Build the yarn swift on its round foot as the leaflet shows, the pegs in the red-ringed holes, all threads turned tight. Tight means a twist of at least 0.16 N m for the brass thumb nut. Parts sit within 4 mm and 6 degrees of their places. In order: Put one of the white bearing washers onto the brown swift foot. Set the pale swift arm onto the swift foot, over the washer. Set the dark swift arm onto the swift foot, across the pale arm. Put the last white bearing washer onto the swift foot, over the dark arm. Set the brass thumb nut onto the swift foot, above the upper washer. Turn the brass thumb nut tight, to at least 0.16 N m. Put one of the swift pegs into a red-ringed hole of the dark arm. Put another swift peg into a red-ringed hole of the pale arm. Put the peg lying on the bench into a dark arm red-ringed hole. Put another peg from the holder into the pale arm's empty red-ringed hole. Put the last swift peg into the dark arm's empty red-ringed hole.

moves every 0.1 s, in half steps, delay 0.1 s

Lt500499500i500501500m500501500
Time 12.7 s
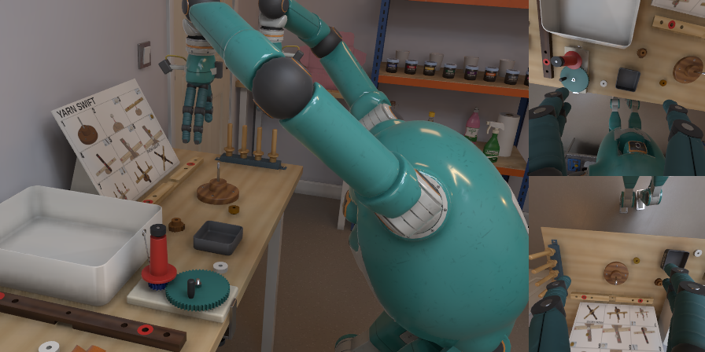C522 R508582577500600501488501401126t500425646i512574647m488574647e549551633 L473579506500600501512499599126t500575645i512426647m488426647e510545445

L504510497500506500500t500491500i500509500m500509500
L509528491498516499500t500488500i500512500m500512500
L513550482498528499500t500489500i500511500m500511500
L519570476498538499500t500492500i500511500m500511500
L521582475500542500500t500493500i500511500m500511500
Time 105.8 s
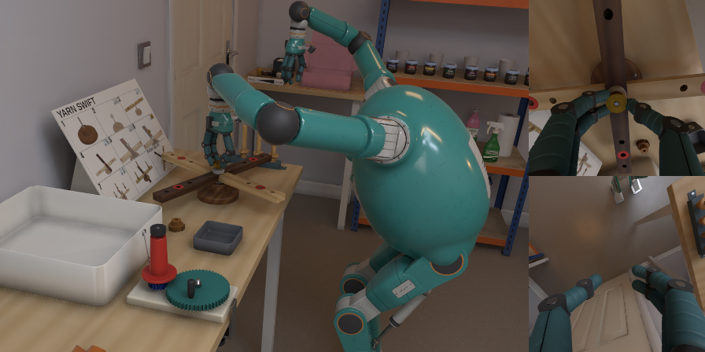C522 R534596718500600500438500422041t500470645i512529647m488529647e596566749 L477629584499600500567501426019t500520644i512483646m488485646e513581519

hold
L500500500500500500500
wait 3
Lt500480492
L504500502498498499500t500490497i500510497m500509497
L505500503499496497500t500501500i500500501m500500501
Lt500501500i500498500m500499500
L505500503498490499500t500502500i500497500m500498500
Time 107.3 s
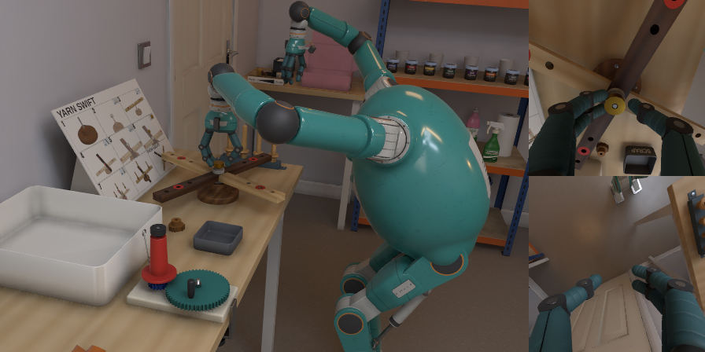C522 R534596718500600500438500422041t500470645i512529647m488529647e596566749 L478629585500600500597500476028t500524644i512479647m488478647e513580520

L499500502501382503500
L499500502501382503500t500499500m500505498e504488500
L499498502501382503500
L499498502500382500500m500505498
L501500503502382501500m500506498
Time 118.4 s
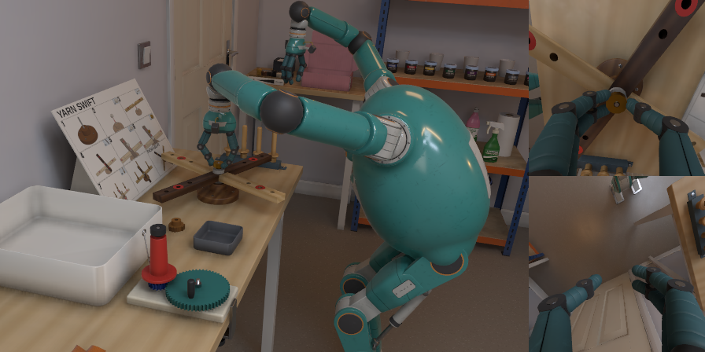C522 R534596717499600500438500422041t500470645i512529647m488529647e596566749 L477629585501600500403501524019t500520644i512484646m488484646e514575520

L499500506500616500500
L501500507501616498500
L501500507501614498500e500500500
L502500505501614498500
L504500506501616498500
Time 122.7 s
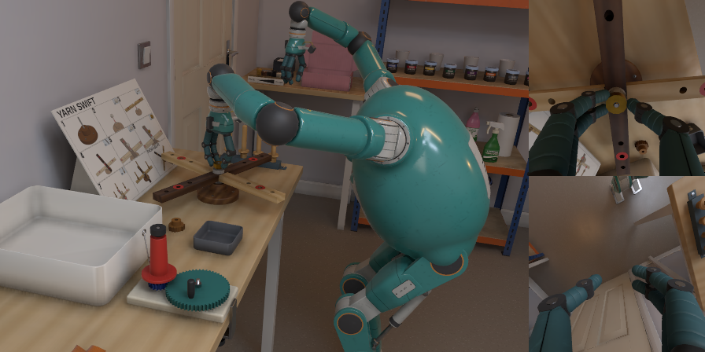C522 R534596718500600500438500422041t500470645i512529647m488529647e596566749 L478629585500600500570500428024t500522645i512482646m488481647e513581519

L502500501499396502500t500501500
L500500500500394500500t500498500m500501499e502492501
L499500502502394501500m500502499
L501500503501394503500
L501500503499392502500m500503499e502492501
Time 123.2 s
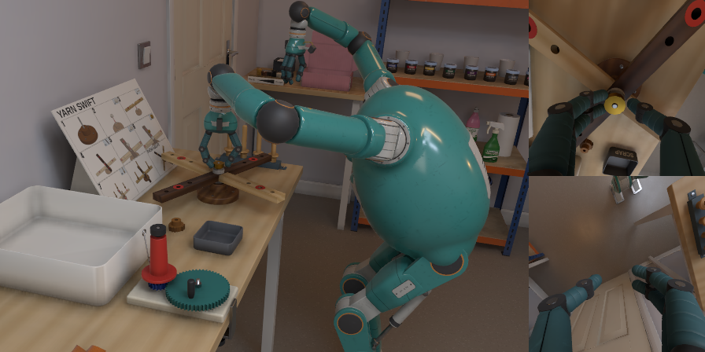C522 R534596718499600500438500422041t500470645i512529647m488529647e596566749 L478629585500600500600500509027t500523645i512480646m488478647e513580520

L499500502499400502500
L500500500500438500500i500501499m500504498
L502500501500476500500m500505498
hold
hold
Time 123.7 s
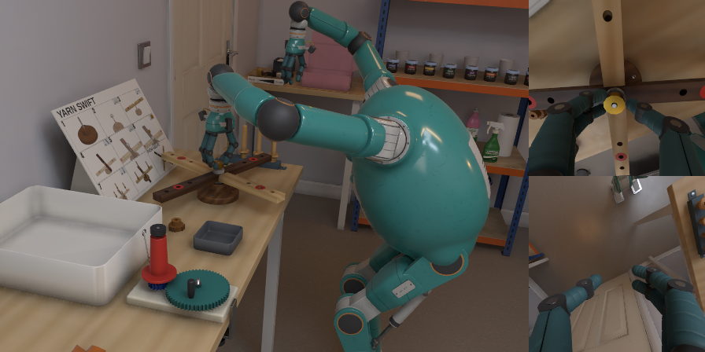C522 R534596718500600500438500422041t500470645i512529647m488529647e596566749 L478629585500600500572500569026t500522645i512479646m488478646e513579520

L502498501500504500500t500498501i500499501m500501500
Lt500497501m500499500
L502500501500504500500t500497501
Lt500496500
L500500500500504500500t500495500
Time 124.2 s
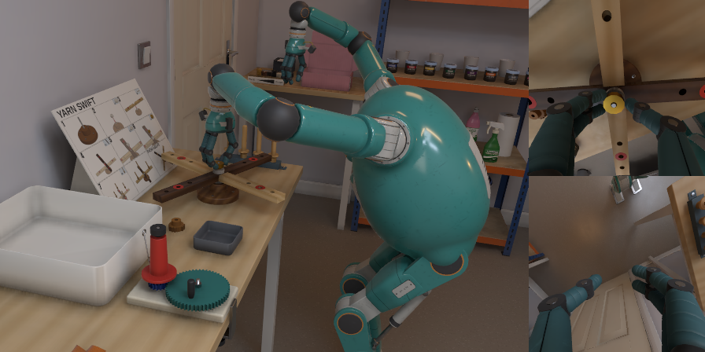C522 R534596718499600500438500422041t500470645i512529647m488529647e596566749 L478629585500600500573500568025t500519646i512478647m488477646e513579520

L500500500500506500500t500497500
L500500500500522500500t500491496i500508497m500507498
L501500498500538500500t500483492i500516495m500515496
L499500497501546498500t500476487i500521492m500520493e504496497
L498500499501548498500t500477488
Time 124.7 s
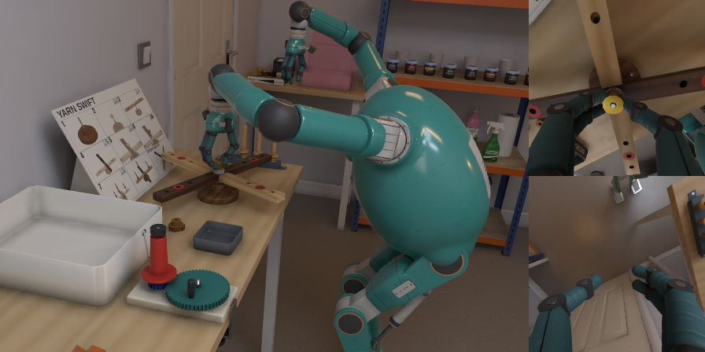C522 R534596718499600500438500422041t500470645i512529647m488529647e596566749 L478629585500600500583500556021t500516645i512479646m488478646e513579520

L500498500500548500500t500476488
L500498500500548500500
L498498499500550500500
L498498499500550500500
L498498499500548500500
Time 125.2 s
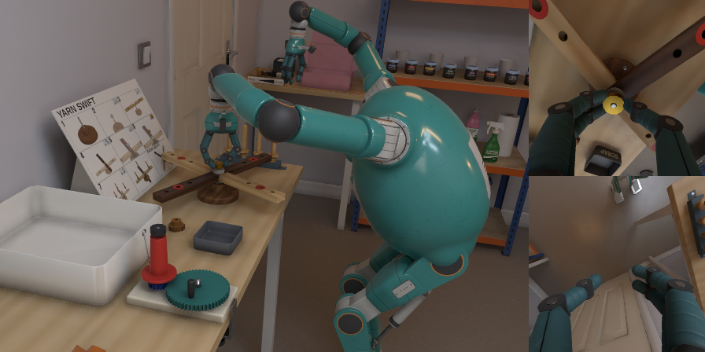C522 R534596718499600500438500422041t500470645i512529647m488529647e596566749 L478629585500600500599500514019t500516645i512480646m488479646e513579520

L497498501500548500500
L497498501500548500500
L497498501501548498500
L497498501501548498500
L497498501500546500500e499498502
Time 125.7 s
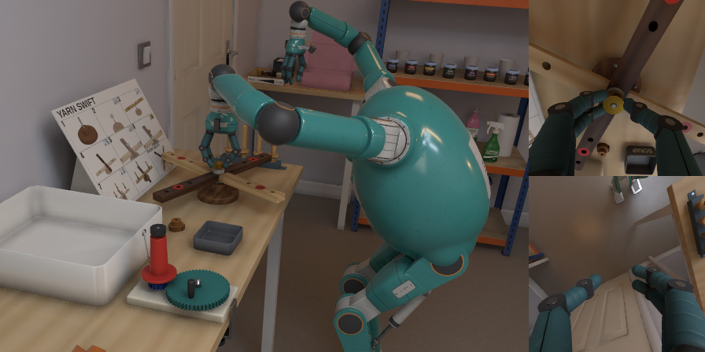C522 R534596717499600500438500422041t500470645i512529647m488529647e596566749 L478629585500600500595500469019t500516645i512480646m488479646e513581519

L500500500500500500500
hold
hold
hold
hold
L499500502500502500500
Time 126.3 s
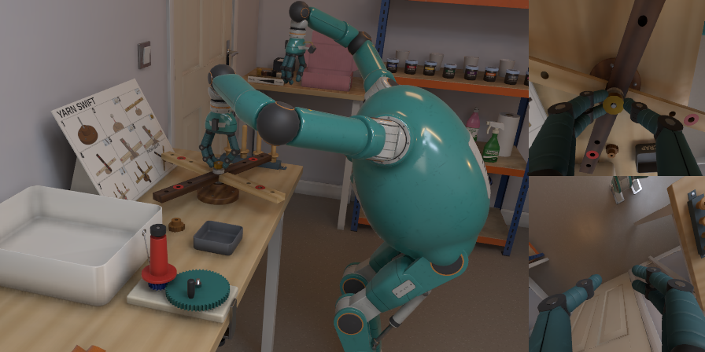C522 R534596718500600500438500422041t500470645i512529647m488529647e596566749 L478629584500600500592499461019t500516645i512480646m488479646e513581519

L499500502500508500500t500474486i500520492m500520492
L500500500500516500500i500521492m500521492
L500500500500522500500
L499500502500522500500
hold
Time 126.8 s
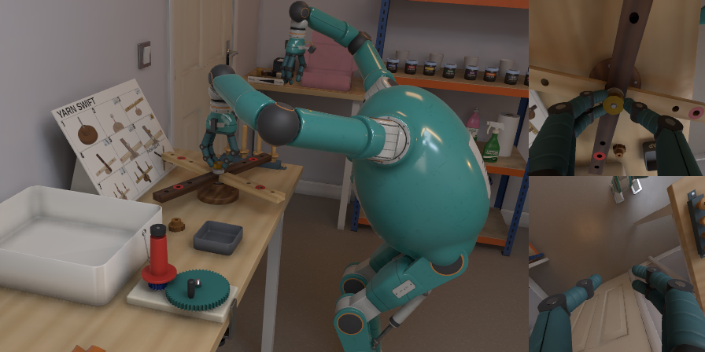C522 R534596718499600500438500422041t500470645i512529647m488529647e596566749 L478629584500600500587500452019t500516645i512480646m488479646e513581519

hold
L499500502501502498500
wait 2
Lt500479490i500516495m500516495
Lt500493498i500506499m500506499
Lt500501500i500499500m500499500
Lt500502500i500498500m500498500
Lt500502500i500497500m500496500
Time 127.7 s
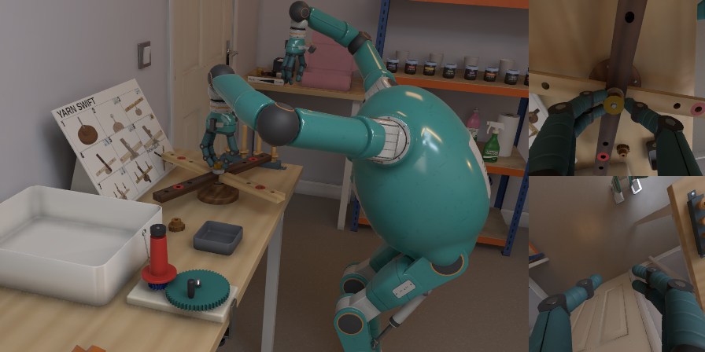C522 R534596718499600500438500422041t500470645i512529647m488529647e596566749 L478629584500600500585500447022t500518646i512479647m488479646e513581519

Lt500503500i500496500m500496500
Lt500507499i500497500m500495500
Lm500498500
Lt500504500m500501500
hold
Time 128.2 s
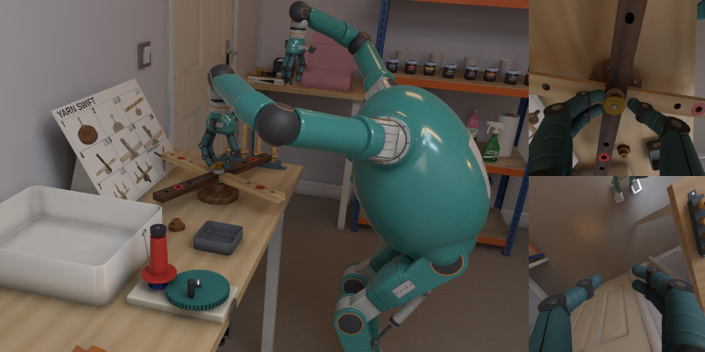C522 R534596718499600500438500422041t500470645i512529647m488529647e596566749 L478629585501600500585500447033t500525645i512475646m488473646e513581519

hold
hold
L500478500499500502500t500505500i500495500m500496500
L501458503499498502500
L501454516499488502500
L502460532500474500500
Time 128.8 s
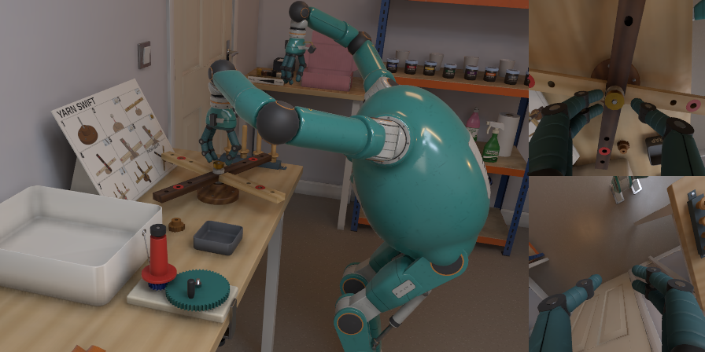C522 R534596718499600500438500422041t500470645i512529647m488529647e596566749 L478625585500600500585500447040t500529645i512472647m488472646e513580520

L504468555500458500500
L504474573500444500500
L504478582499436502500
L503482584499434502500e478476572
L503484584501434503500
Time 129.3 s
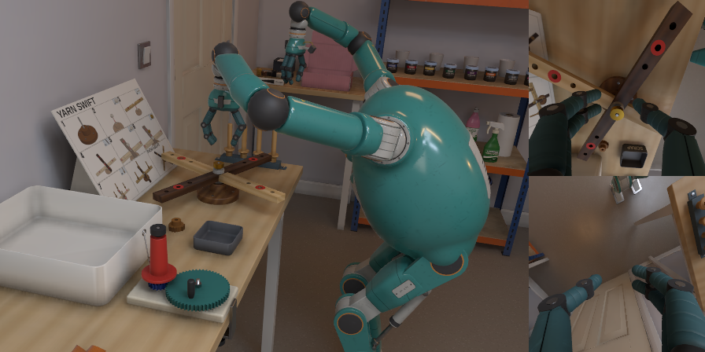C522 R534596718500600500438500422041t500470645i512529647m488529647e596566749 L479617600500600499599500486043t500531645i512470647m488471646e507576533

L506486583502434501500
L506490583502434501500
L503492584501434503500
L503492584501434503500
L506494583502434501500
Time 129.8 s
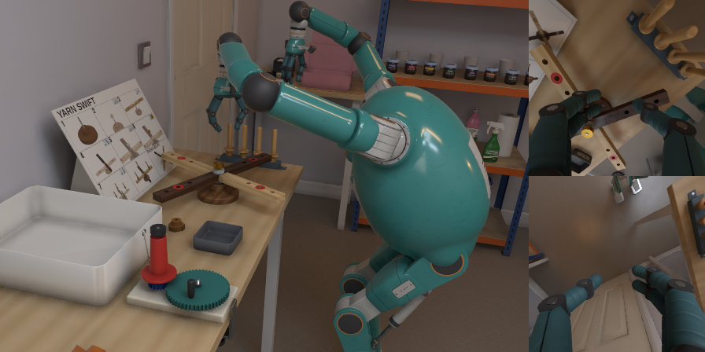C522 R534596718500600500438500422041t500470645i512529647m488529647e596566749 L481613623500600499589500545043t500531645i512470647m488471646e503571554

L506498583502436501500
L504502582499436502500e510486580
L505504580499436502500
L506508574501440503500
L502516555502456501500
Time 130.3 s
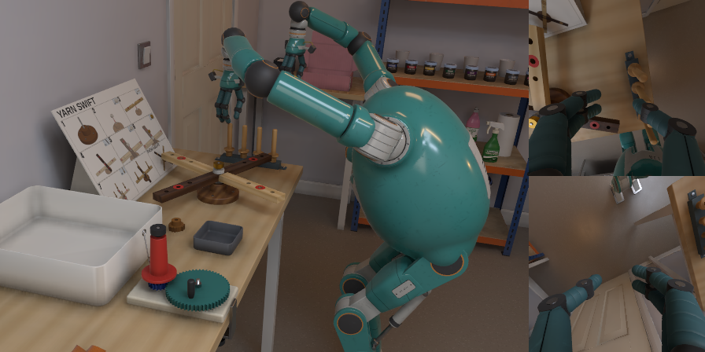C522 R534596718500600500438500422041t500470645i512529647m488529647e596566749 L482613645500600499548501588043t500531645i512470647m488471646e504568576

L501518534502472501500
L501514516502486501500
hold
L498500499500500500500
hold
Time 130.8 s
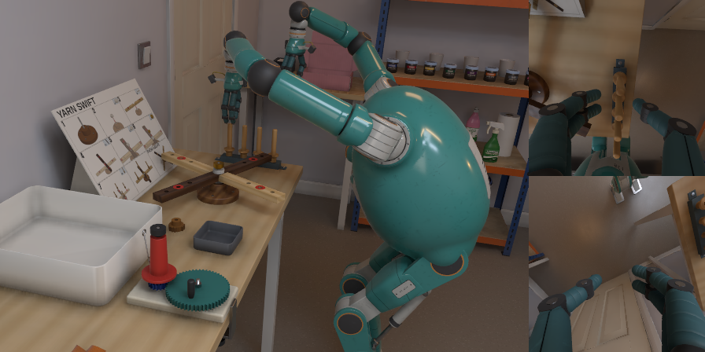C522 R534596718500600500438500422041t500470645i512529647m488529647e596566749 L483616654500600500525500597043t500531645i512470647m488471646e506569584

L500500500
L500504500
L498526504
L496552505
L496578507
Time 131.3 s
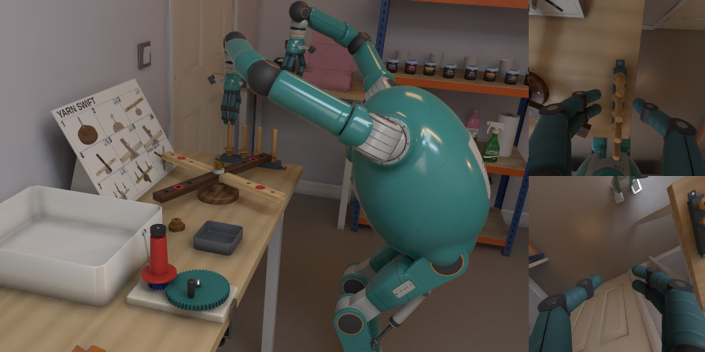C522 R534596718499600500438500422041t500470645i512529647m488529647e596566749 L483617654500600500525500597043t500531645i512470647m488471646e505570584

L496590509
L496582509
L495562506
L496544503
L500532500
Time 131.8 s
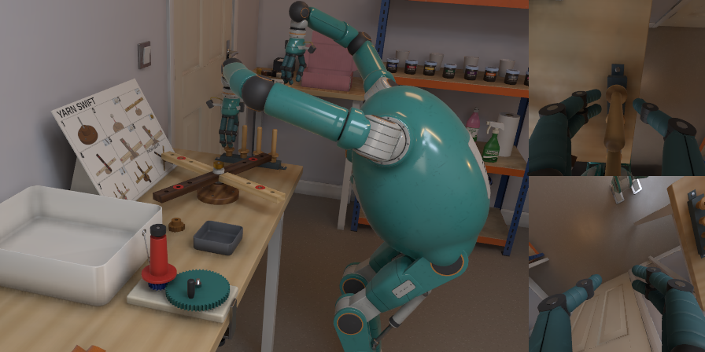C522 R534596718499600500438500422041t500470645i512529647m488529647e596566749 L481638656500600500525500597043t500531645i512470647m488471646e502580584

L500518500
hold
hold
hold
Lt500495500i500505500m500504500
hold
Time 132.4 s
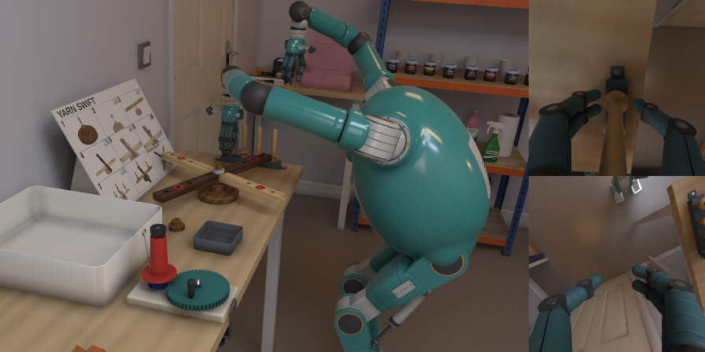C522 R534596718499600500438500422041t500470645i512529647m488529647e596566749 L481643656500600500525500597043t500531645i512470647m488471646e502583584

Lt500495500i500505500m500504500
Lt500495500i500505500m500504500
Lt500495500i500505500m500504500
Lt500495500i500505500m500504500
Lt500501500i500499500m500504500
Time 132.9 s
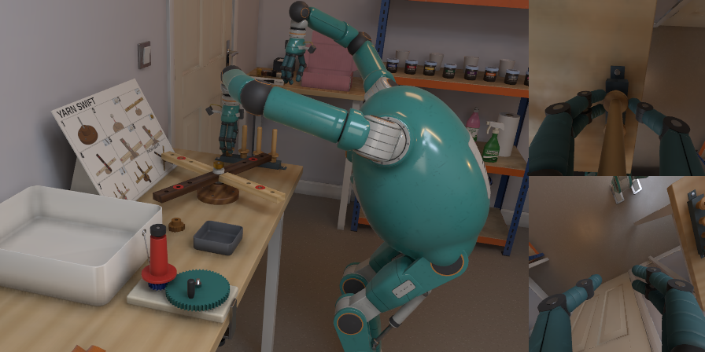C522 R534596718499600500438500422041t500470645i512529647m488529647e596566749 L481643656500600500525500597030t500524646i512477647m488477646e502583584

Lt500497499i500502499m500501500
Lt500491497i500506498m500504499
Lt500487496i500510498m500507498
Lt500490497i500508498m500506498
Lm500507498
